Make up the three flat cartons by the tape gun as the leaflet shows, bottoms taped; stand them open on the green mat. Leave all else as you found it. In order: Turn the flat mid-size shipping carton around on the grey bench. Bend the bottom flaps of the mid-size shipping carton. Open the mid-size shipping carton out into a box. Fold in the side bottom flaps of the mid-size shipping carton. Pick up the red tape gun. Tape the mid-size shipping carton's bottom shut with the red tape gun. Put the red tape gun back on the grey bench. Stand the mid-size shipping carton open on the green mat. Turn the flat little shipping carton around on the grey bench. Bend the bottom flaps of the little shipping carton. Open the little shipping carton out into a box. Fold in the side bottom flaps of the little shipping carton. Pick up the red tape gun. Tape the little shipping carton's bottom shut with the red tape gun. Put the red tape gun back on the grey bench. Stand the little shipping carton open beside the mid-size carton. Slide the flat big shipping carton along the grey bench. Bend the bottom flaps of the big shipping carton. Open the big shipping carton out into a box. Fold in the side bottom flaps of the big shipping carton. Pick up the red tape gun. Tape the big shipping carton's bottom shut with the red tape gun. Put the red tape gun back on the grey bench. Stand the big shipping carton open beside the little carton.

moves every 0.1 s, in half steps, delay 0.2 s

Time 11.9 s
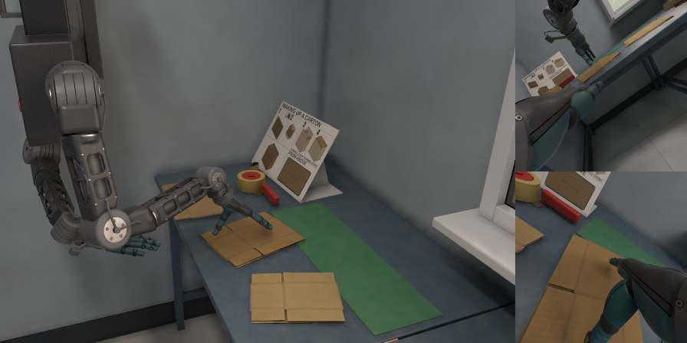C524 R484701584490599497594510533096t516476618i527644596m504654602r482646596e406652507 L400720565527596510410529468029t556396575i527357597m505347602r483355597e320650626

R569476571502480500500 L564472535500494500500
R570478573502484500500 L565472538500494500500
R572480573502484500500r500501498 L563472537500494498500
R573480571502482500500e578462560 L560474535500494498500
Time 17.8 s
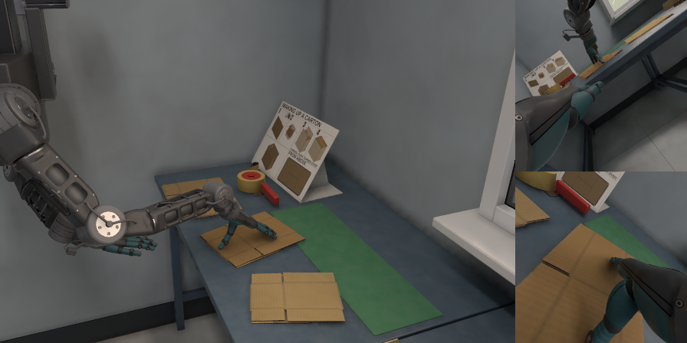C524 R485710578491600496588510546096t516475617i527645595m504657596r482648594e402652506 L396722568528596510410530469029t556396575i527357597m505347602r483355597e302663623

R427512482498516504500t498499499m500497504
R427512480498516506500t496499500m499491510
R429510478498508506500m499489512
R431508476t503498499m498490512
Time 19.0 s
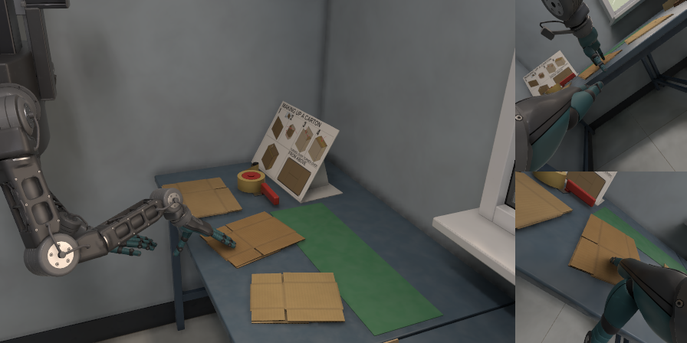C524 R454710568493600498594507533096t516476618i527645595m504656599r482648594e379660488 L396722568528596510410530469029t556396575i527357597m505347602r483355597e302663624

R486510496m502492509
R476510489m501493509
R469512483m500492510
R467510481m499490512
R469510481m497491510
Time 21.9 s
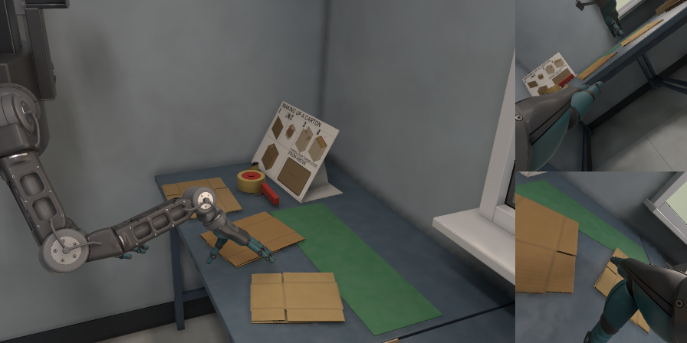C524 R486697533493600494599507508096t516476618i527646594m505653602r482648594e391652481 L390722564528595509409530471029t556396575i527357597m505347602r483355597e299662623

R602504449504510500500 L486500492500502500500
R602506449504510500500 L486500490
R600508451502510498500 L488500492500502500500
R594510453500510498500 L488500492
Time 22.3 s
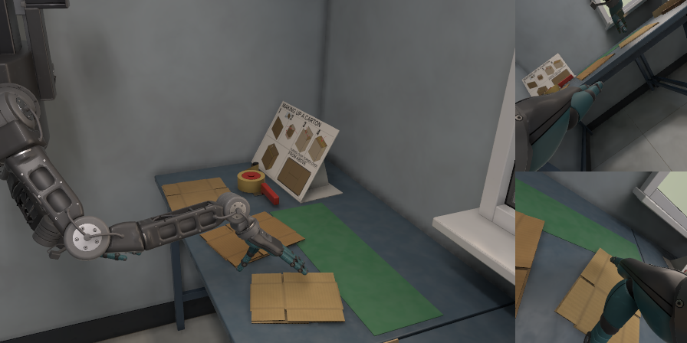C524 R507697523491600499600509501096t516476618i527646594m505653602r482648594e404646487 L387722562528595509409530472029t556396575i527357597m505347602r483355597e298662623

R577510460498508496500 L490500494500502500500
R545504477 L494500496
R514502492498502498500
hold
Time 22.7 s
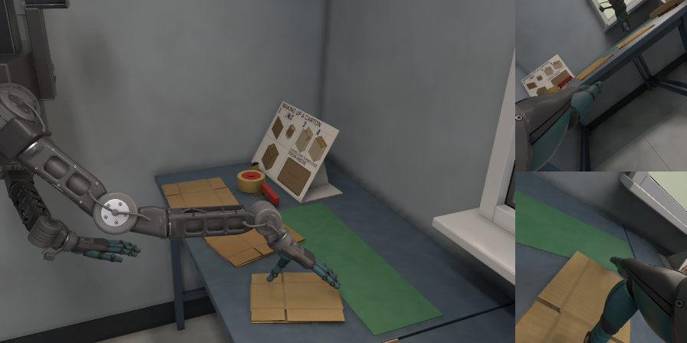C524 R527699513491600501599509495096t516476618i527646594m505653602r482648594e419635497 L385722560529595508408530473029t556396575i527357597m505347602r483355597e297662622

hold
hold
hold
R500500500
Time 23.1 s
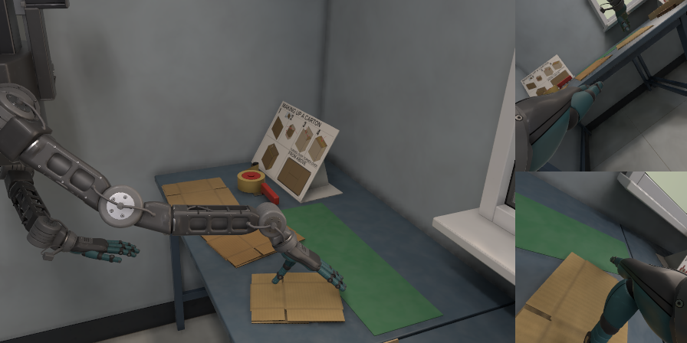C524 R528699513492600500599508494096t516476618i527646594m505653602r482648594e421633498 L384722560529595508408530474029t556396575i527357597m505347602r483355597e297662622

R502500500 L502500500
hold
hold
hold
hold
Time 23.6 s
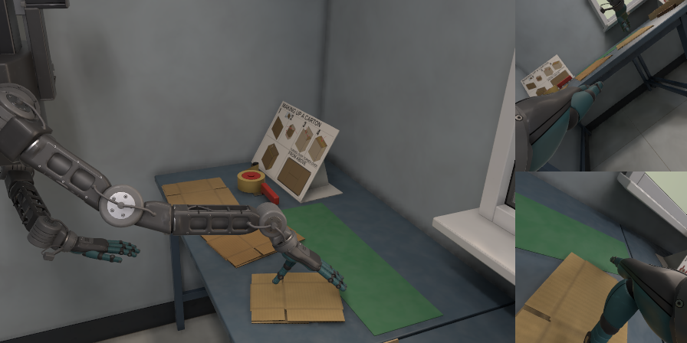C524 R529699512492600500599508494096t516476618i527646594m505653602r482648594e421633499 L385722560529595508408530473029t556396575i527357597m505347602r483355597e297662622

B506500503
B518502511
B530504519
B533503521
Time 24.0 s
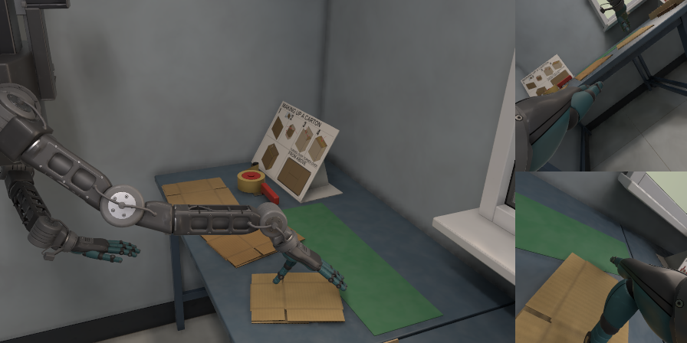C524 R530700514492600500600508494096t516476618i527646594m505653602r482648594e422633499 L385722560528596508408530473029t556396575i527357597m505347602r483355597e297662622

B525501516
hold
L487502493500500502500
hold
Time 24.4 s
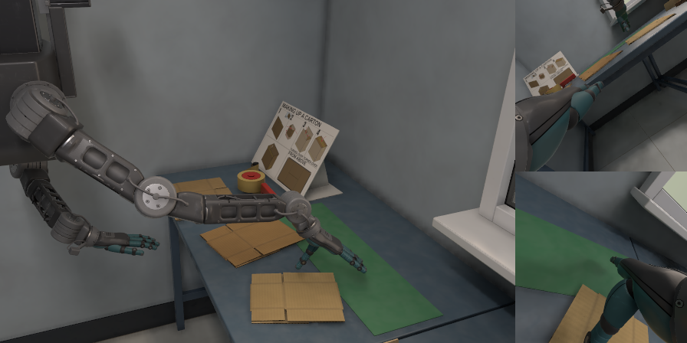C524 R546698529492600500600508500096t516476618i527646594m505653602r482648594e437632508 L399722568528595510410530468029t556396575i527357597m505347602r483355597e306662625

hold
hold
hold
hold
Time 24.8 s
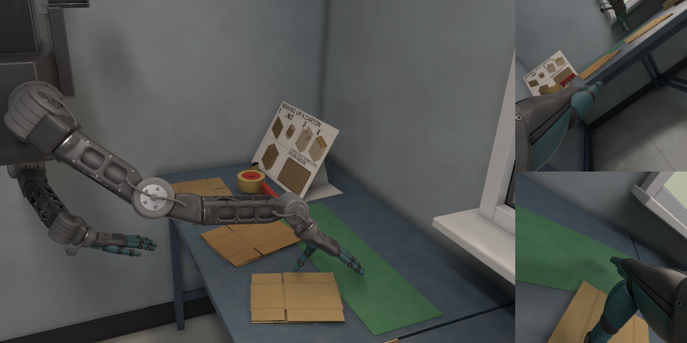C524 R544699528492600500600508500096t516476618i527646594m505653602r482648594e436633508 L397722567528596510410530468029t556396575i527357597m505347602r483355597e306662625

hold
L502500500
hold
Rt500503502i499496505m500496504r501498503
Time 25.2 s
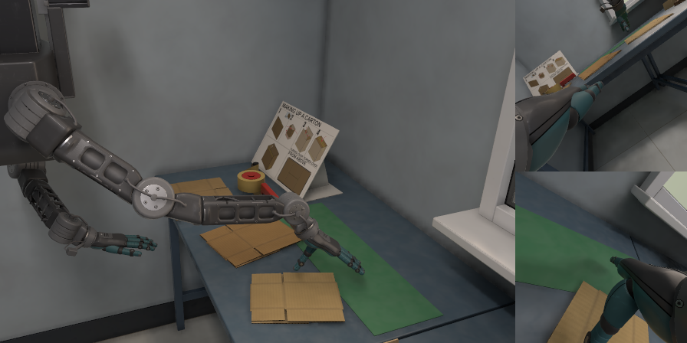C524 R543699528492600500600508500096t516476618i527646594m505653602r482648594e437633508 L397722567528596510410529468029t556396575i527357597m505347602r483355597e306662625

Rt499500500i498491511m499488511r502490511
Rt500499499i497493508m499488511r503490511
Ri497494506m499487510r503489511
Ri498494505m500487509r502488510
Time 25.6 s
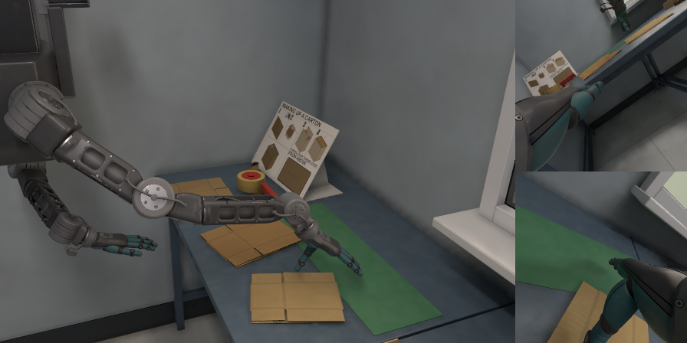C524 R544699528492600500600508500096t516478619i526640602m504645610r483641602e437633508 L397722567528596510410529468029t556396575i527357597m505347602r483355597e306662625

Ri499495505m500486508r501488509
Ri499495504m500486507r501488508
Ri499495504m500489504r501489506
Ri500495504m500492503r501492504
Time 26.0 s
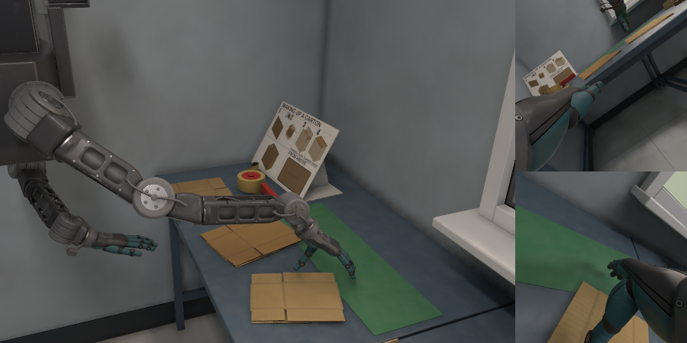C524 R544699528492600500600508500096t516476618i523633608m504627622r486626615e437633508 L397722567528596510410529468029t556396575i527357597m505347602r483355597e306662625

Ri500495504m500494501r501494502
Ri500495504m500494501r500495502
Rt500499500i499494504m500495500r500495501
Ri499493504m500495500r500495501
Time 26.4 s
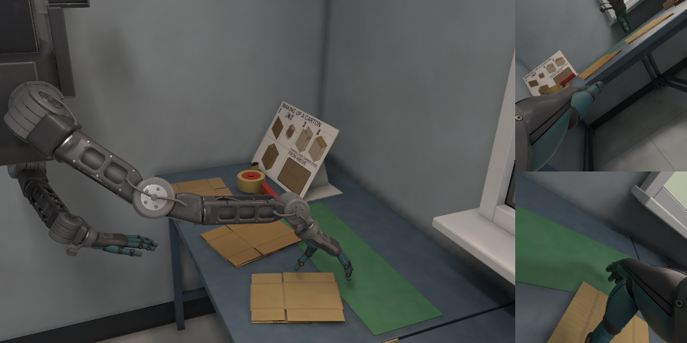C524 R544699528492600500600508500096t516476618i523626613m504616625r487615620e437633508 L397722567528596510410529468029t556396575i527357597m505347602r483355597e306662625

Ri499492505m500495500r500496501
Rm500495500r500496501
Ri500494503
R498500500i500493504r500498500
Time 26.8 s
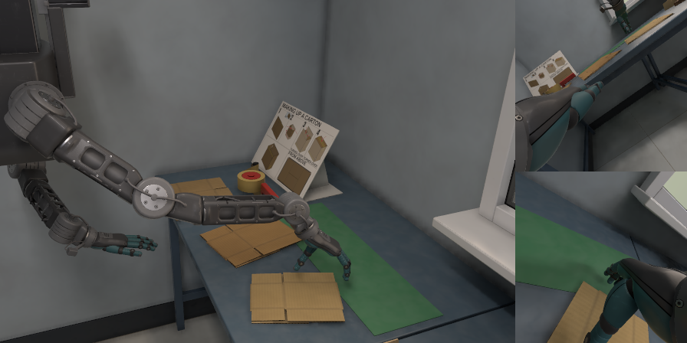C524 R544699528492600500600508500096t516476618i521618619m504609626r487609621e437633508 L397722567528596510410529468029t556396575i527357597m505347602r483355597e306662625

Ri500493503
Ri500493503
hold
hold
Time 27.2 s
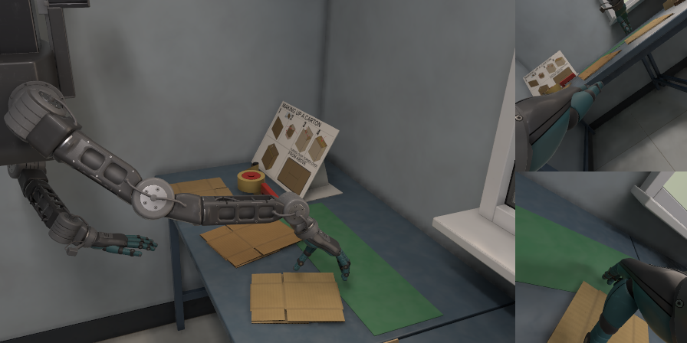C524 R543699528492600500600508500096t516476618i521607624m504607626r487607622e436633508 L397722567528596510410529468029t556396575i527357597m505347602r483355597e306662625

R500514500
R498526500
R498530500
R496526498
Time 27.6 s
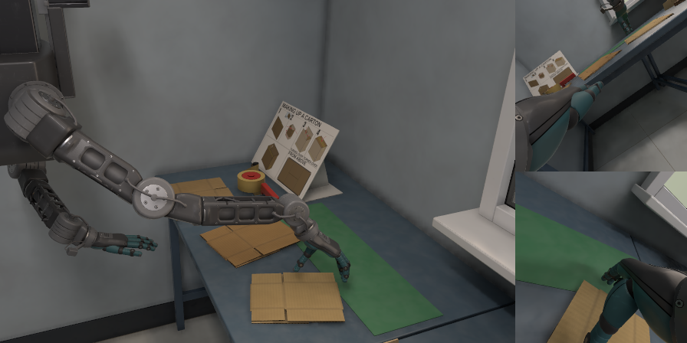C524 R543701528492600500600508500096t516476618i521606624m504607626r487607622e436633509 L397722567528596510410529468029t556396575i527357597m505347602r483355597e306662625

R491518493
R483510490
R471504483
R462504479500504500500m500499500
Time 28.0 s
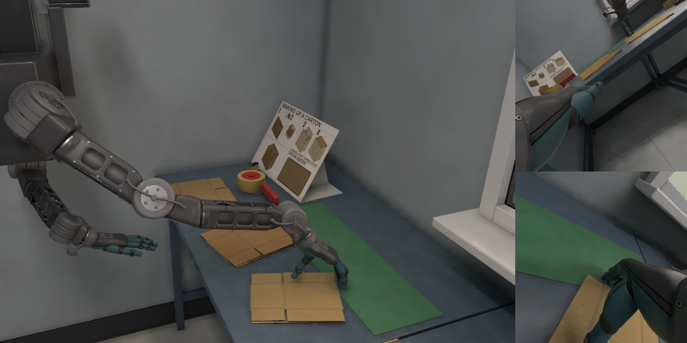C524 R542706528492600500600508500096t516476618i521606624m504607626r487607622e436633510 L397722568528596510410530468029t556396575i527357597m505347602r483355597e306662625

R456504476m500498500
R456502478500504502500m500496500 L498500500
R464498481500504502500m500498500
R475492488502504500500m500501500
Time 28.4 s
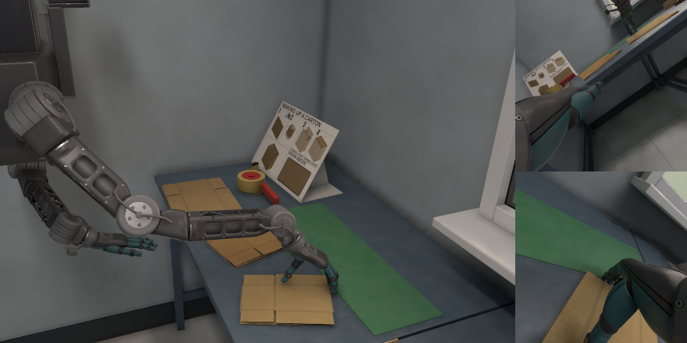C524 R534706523493600499600507498096t516476618i521606624m504606625r487607622e428641501 L397722567528596510410529468029t556396575i527357597m505347602r483355597e306662625

R489478493
R496464500
R497460514500496502500
R493466532500492502500
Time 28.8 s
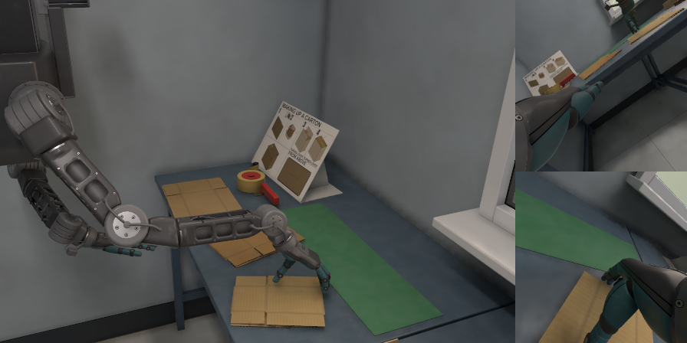C524 R529703521493600500600507495096t516476618i521606624m504606625r487607622e423644495 L397722567528596510410529468029t556396575i527357597m505347602r483355597e306662625

R491482557500484500500
R489494579500478500500
R488502589500476500500
R488502593500476500500
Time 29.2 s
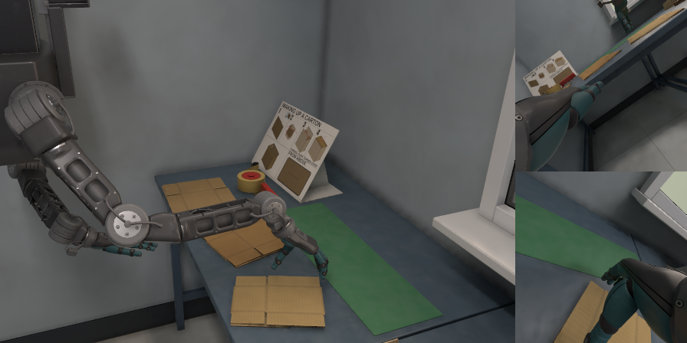C524 R528697529492600499600508504096t516476618i521606624m504606625r487607622e423644495 L397722567528596510410529468029t556396575i527357597m505347602r483355597e306662625

R488502591500476500500
R488502589500476500500
R488502589500478500500
R488502589500478500500
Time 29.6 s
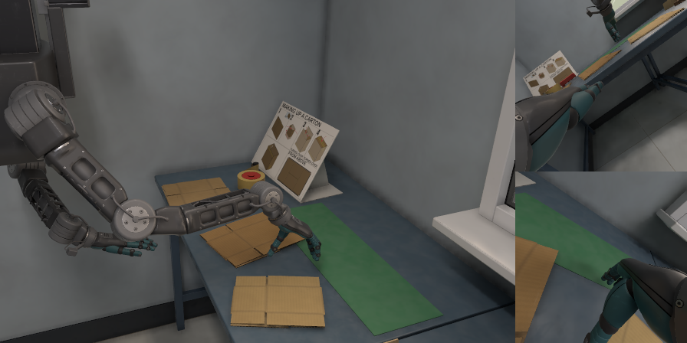C524 R525697549493600498597508521096t516476618i521606624m504606625r487607622e425644502 L397722567528596510410530468029t556396575i527357597m505347602r483355597e306662625

R488500589500476500500
R488502589500476500500
R488502589502476500500
R488502589502476500500
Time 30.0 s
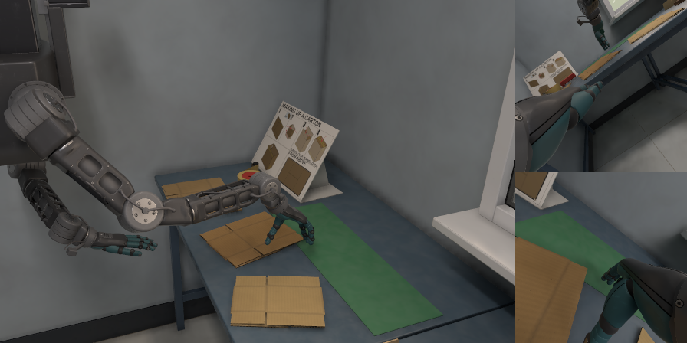C524 R523698568493600496592508538096t516476618i521606624m504606625r487607622e427644511 L397722567528596510410530468029t556396575i527357597m505347602r483355597e306662625

R488502589500476500500
R489500583500478500500
R493500552500486500500
R496500518
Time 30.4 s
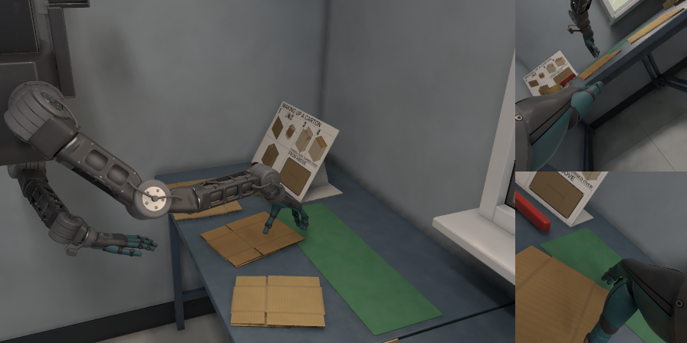C524 R520698587493600496584508553096t516476618i521606624m504606625r487607622e430641523 L397722567528596510410530468029t556396575i527357597m505347602r483355597e306662625

hold
hold
R502514500
R502528500
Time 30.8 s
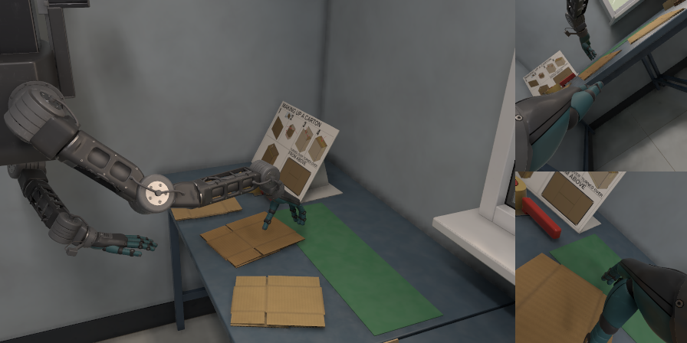C524 R520698591493600495582508557096t516476618i521606624m504606625r487607622e431639527 L397722567528596510410529468029t556396575i527357597m505347602r483355597e306662625

R500532500
R498530500
R494522495
R491512489
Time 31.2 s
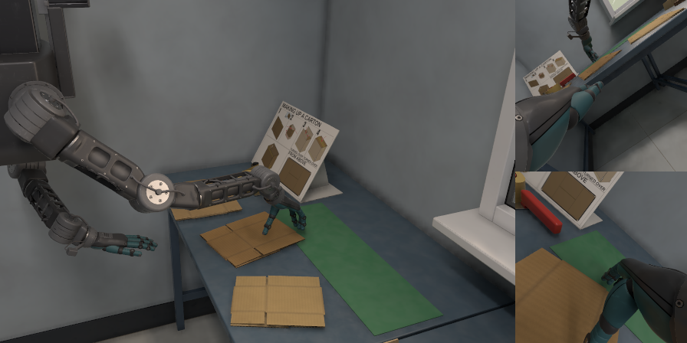C524 R520704591493600496582508557096t516476618i521606624m504606625r487607622e431639528 L397722567528596510410529468029t556396575i527357597m505347602r483355597e306662625

R486506481500502500500
R480504476500506500500m499498500
R471504469500510500500m499497501e478526456
R463504467500514502500m499495501e474528452
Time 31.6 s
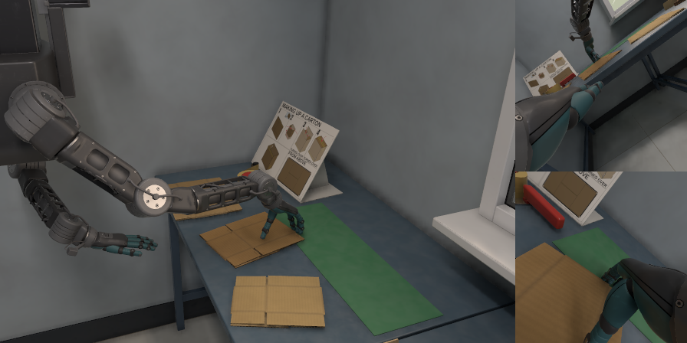C524 R518706589494600496583508556096t516476618i521606624m504608625r487607622e429641526 L397722568528596510410529468029t556396575i527357597m505347602r483355597e306662625

R461504462500518502500m500494501
R461504462500518502500
R461504462500518502500m500495501
R465500467500518502500m500502500
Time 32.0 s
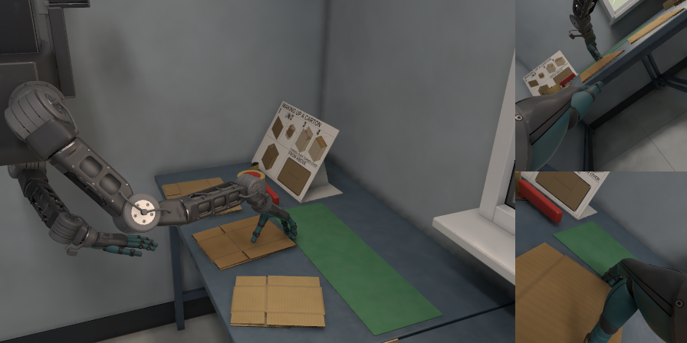C524 R511706582494600497588507547096t516476618i521606624m504604626r487607622e423648517 L397722567528596510410529468029t556396575i527357597m505347602r483355597e306662625

R474496474498514502500m501506499
R483488482498510502500m501509498
R493472491500504500500m501505499
R496460496m500499500
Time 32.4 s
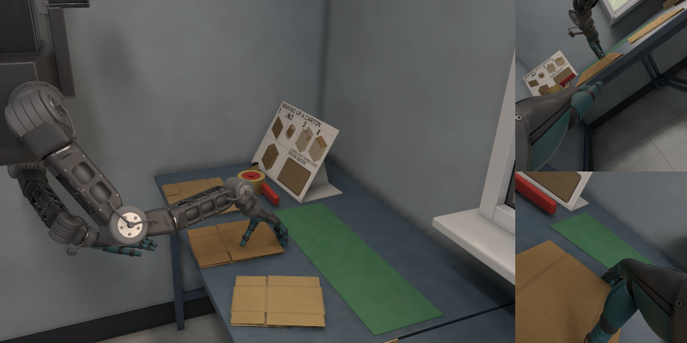C524 R504705575493600497593508536096t516476618i521606624m504606625r487607622e417652509 L397722567528596510410529468029t556396575i527357597m505347602r483355597e306662625

R486462499503492492500
R474472504508482483500
R458488502508470475500
R446498501509462471500
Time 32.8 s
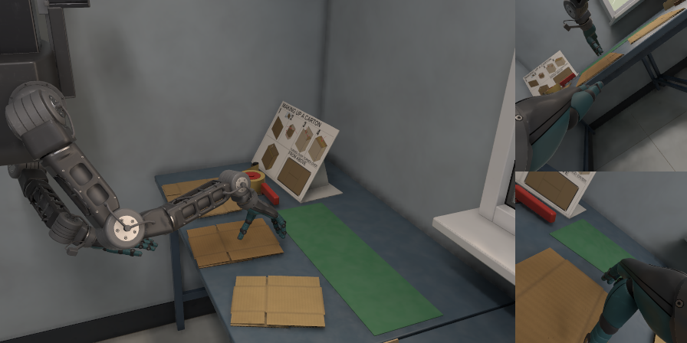C524 R502698575497600498592503539096t516476618i521606624m504607625r487607622e415653506 L397722568528596510410530468029t556396575i527357597m505347602r483355597e306662625

R438500502511458469500
R430500502511456471500m500499500
R422500499510454479500
R418498499507450487500
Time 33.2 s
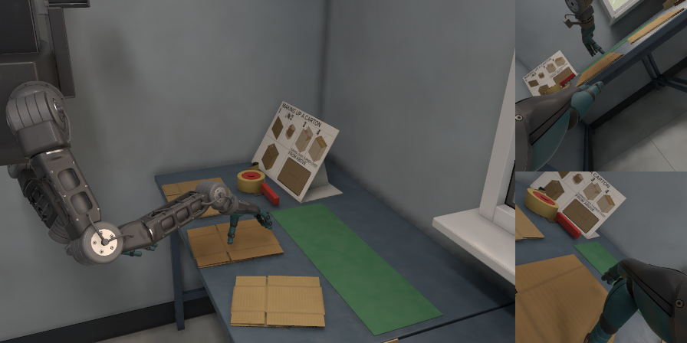C524 R491696575518598507576481562096t516476618i521606624m504607625r487607622e405654492 L397722567528596510410529468029t556396575i527357597m505347602r483355597e306662625

R424496497505448494500
R432496496502448502500
R452498494495448508500
R474502494489450511500
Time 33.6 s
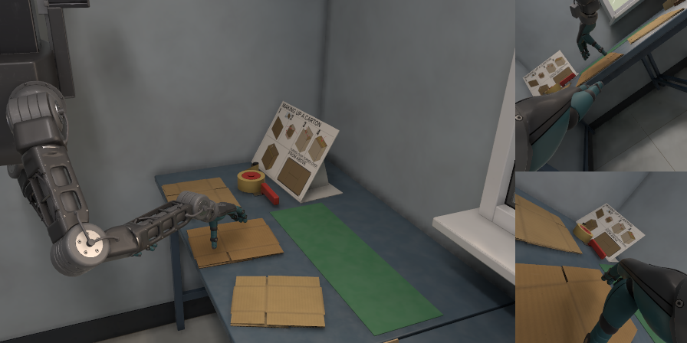C524 R475696576523595519547472584096t516476618i521606624m504606625r487607622e402647474 L397722567528596510410529468029t556396575i527357597m505347602r483355597e306662625

R500504498483452511500
R518506502477452510500
R538508503473452510500
R552510505471454507500
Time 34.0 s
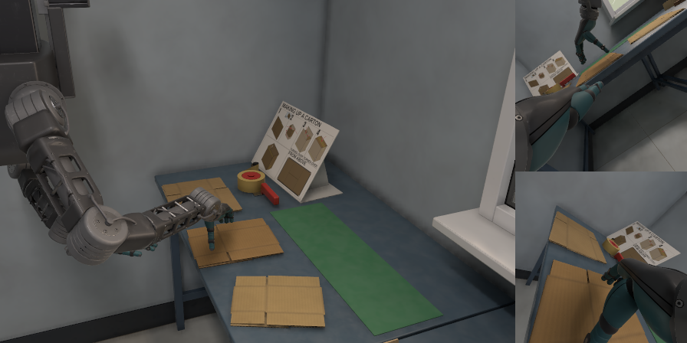C524 R470696575510598516515483597096t516476618i521606624m504606625r487607622e415634469 L397722567528596510410530468029t556396575i527357597m505347602r483355597e306662625

R562512505469456507500
R560514505469460505500
R540506506480476502500
R514502501492492501500
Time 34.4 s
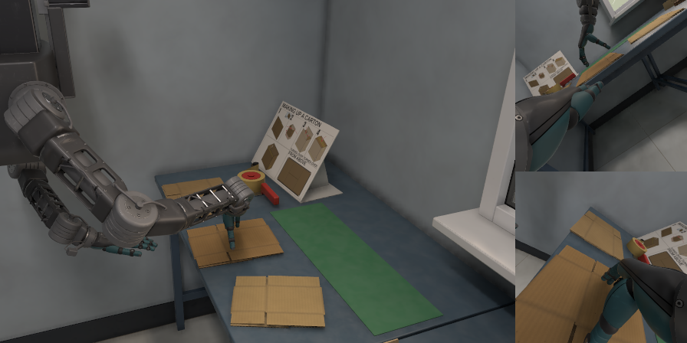C524 R480699575502600497482503598096t516476618i521606624m504606625r487607622e428633485 L397722567528596510410530468029t556396575i527357597m505347602r483355597e306662625

hold
hold
Ri501508497m500508499r499509497
Ri501506498m500514496r498514495
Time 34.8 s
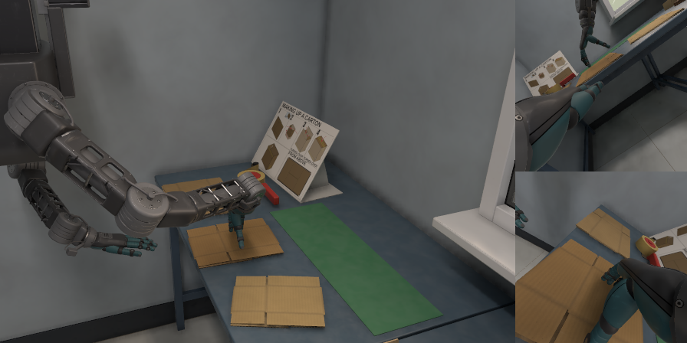C524 R483700575501600491475509596096t516476618i521606624m504606625r487607622e433632494 L397722567528596510410529468029t556396575i527357597m505347602r483355597e306662625

Ri502506498m500514496r497514494
Ri502506497m500514494r498513493
Ri502506497m500514494r498513492
Rm500514493r499512491
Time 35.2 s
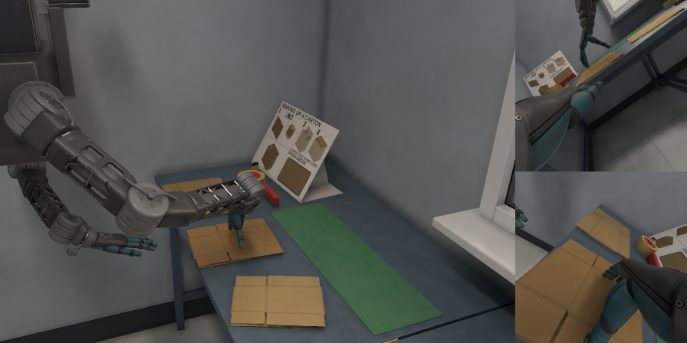C524 R483700576501600491475509596096t516476618i523612621m504621621r485622616e433632494 L397722567528596510410529468029t556396575i527357597m505347602r483355597e306662625

Ri501506497m500512493r499512490
Ri500506497m500509494r499511490
Ri500505497m500507496r499508492
Ri500505496m500505497r499505495
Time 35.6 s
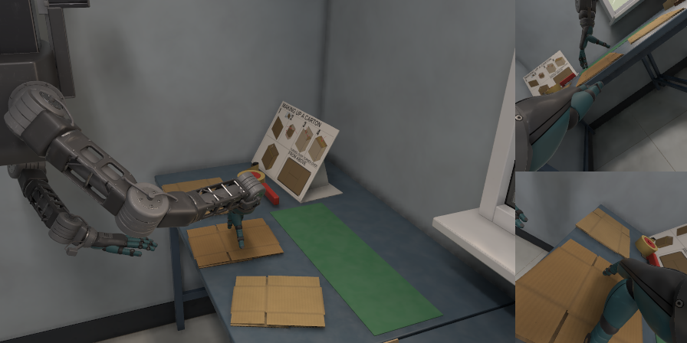C524 R483700576501600491475509596096t516475618i525619618m504639612r483638604e433632493 L397722567528596510410529468029t556396575i527357597m505347602r483355597e306662625

Ri501505496m500504497
Ri501505496m500504497
Ri500506496
Rm500503498
Ri500505496m500503498
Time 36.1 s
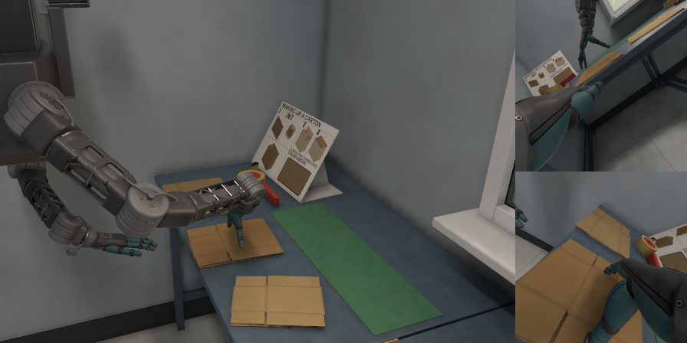C524 R483700576501600491475509596096t516475618i525622616m504646607r482645597e433632493 L397722567528596510410529468029t556396575i527357597m505347602r483355597e306662625

Ri501505496
Ri501505496m500503498
Rm500503498
Ri500505496m500502498
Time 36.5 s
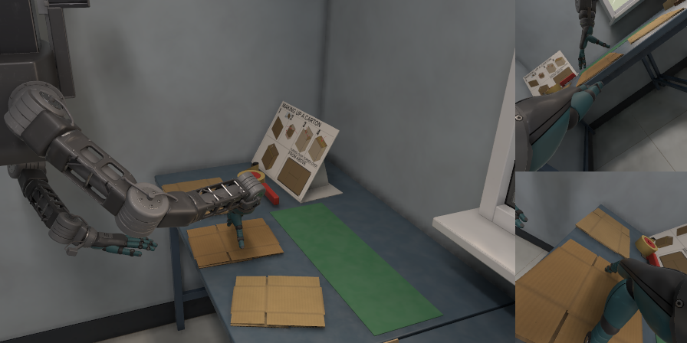C524 R483700576501600491475509596096t516475618i525627613m504651604r482645597e433632493 L397722567528596510410529468029t556396575i527357597m505347602r483355597e306662625

Ri500505496
Ri501505496
Ri501505496
Ri501505496
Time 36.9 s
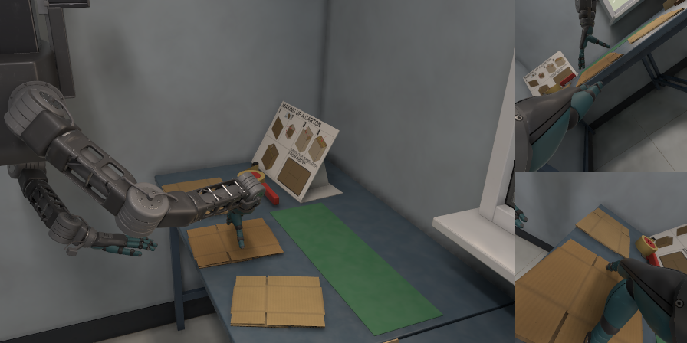C524 R483700576501600491475509596096t516475618i525631610m504653602r482645597e433632493 L397722567528596510410529468029t556396575i527357597m505347602r483355597e306662625

Ri500505495
Ri500504495
R500504500500498500500i500504495
R500524500500494498500i501506493 L495500508
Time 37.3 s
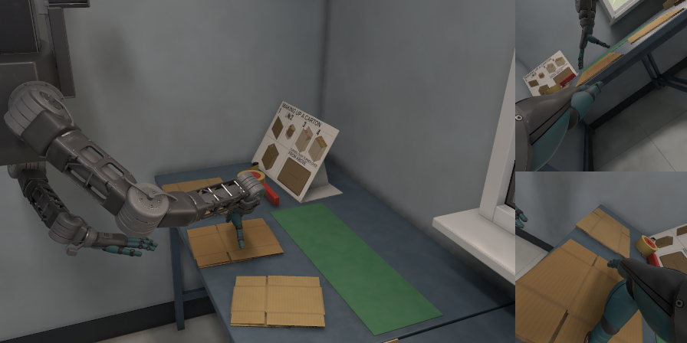C524 R483700576501600491475509596096t516475618i526637604m504653602r482645597e433632493 L397722567528596510410529468029t556396575i527357597m505347602r483355597e306662625

R500546500500492498500 L493500513
R500550500498494498500 L493500513
R500538500498500498500
R496522496498510498500 L500500500
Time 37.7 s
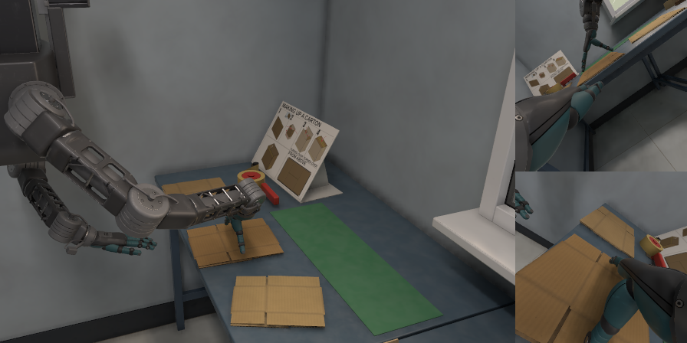C524 R483706576502600491471509595096t516475618i527643597m504653602r482645597e433634496 L396722569528596510410530468029t556396575i527357597m505347602r483355597e305661626

R491520493498518500500m499498502
R485518491498528500500t500502501m497495506
R481518488500536502500t505504501m494493509
R477516486500538502500t504506502m493493508e481502460
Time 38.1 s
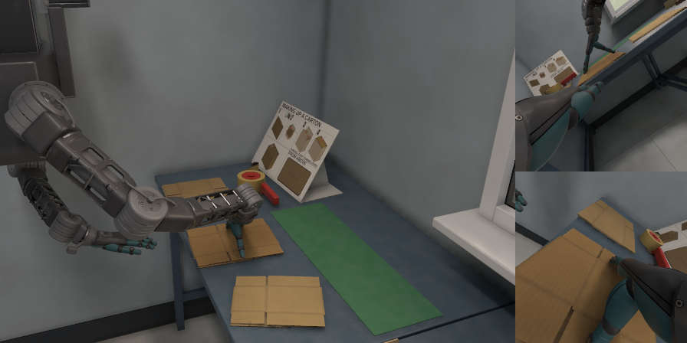C524 R483709576503599490479510597096t511474617i527644597m507657598r482645597e431635496 L396722570528596510410530468029t556396575i527357597m505347602r483355597e305661627

R475516486498540502500t505507503m491489511
R477516488498540502500t504506504m491489511
R477516488498540502500
R477516488498540502500
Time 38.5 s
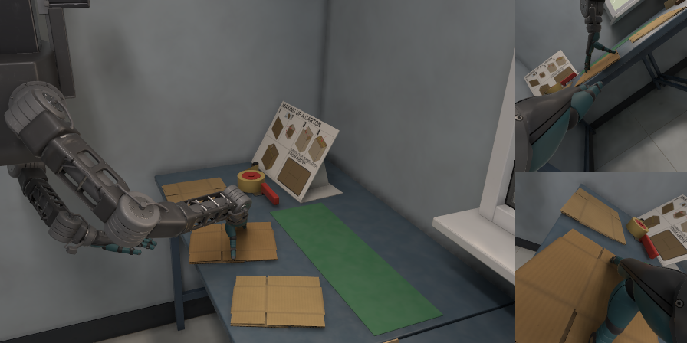C524 R480709575501600491505509599096t510474615i527644597m502656598r482645597e428635488 L396722570528596510410530468029t556396575i527357597m505347602r483355597e305662627

R477516488498540504500
R475516490498540504500
R475518490498542504500
R475518492498542504500
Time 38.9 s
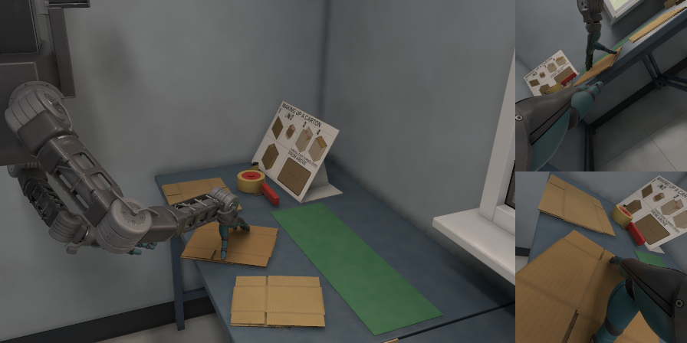C524 R477709574498600491530509595096t508473615i527644597m499656599r482645597e424636483 L396722570528596510410530468029t556396575i527357597m505347602r483355597e305661627

R475518492498540504500
R475518492498540504500
R474518494498540502500
R474518494498540502500
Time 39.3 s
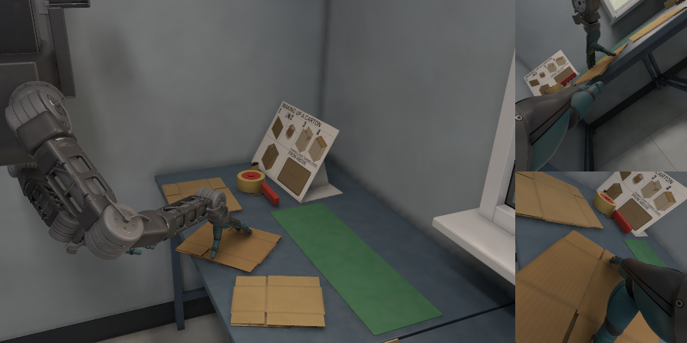C524 R474709573496600492554509583096t508473615i527644597m499656599r482645597e420638480 L396722570528596510410530468029t556396575i527357597m505347602r483355597e305661627

R474518496500540504500
R474518496500542504500t505505504m510496505
R474518496500542504500t504507504m511494507
R474518498500542502500t505508504m511491509
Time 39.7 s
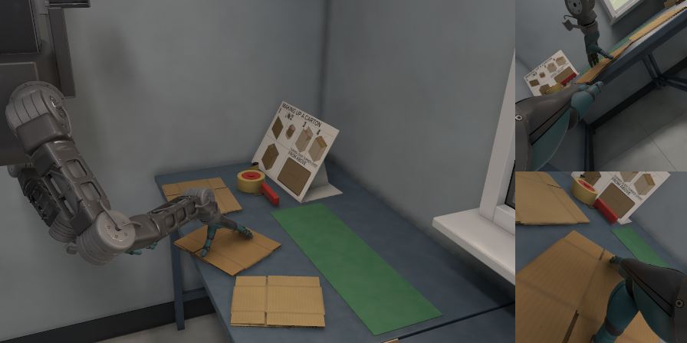C524 R470709573494600494574509566096t507472615i527644597m499655599r482645597e415642480 L396722569528596510410530468029t556396575i527357597m505347602r483355597e305661627

R474518502500540502500t505510505m505491510
R474518502500540502500t505511506m495491510
R476516500500538502500t505511506m489491510
R482516498500526502500
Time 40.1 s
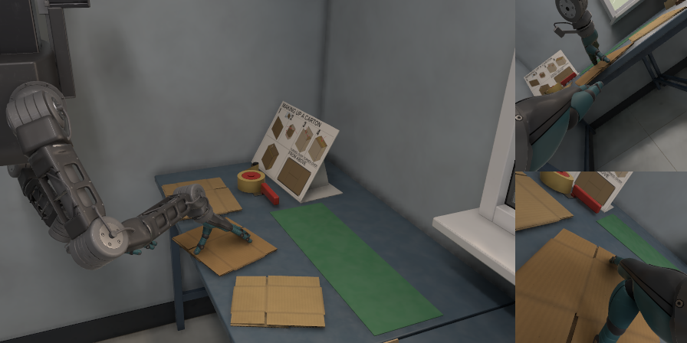C524 R467709573492600496589509544096t502474615i527644597m516656598r482645597e410647482 L396722569528596510410530468029t556396575i527357597m505347602r483355597e305661627

R486518497
hold
hold
hold
hold
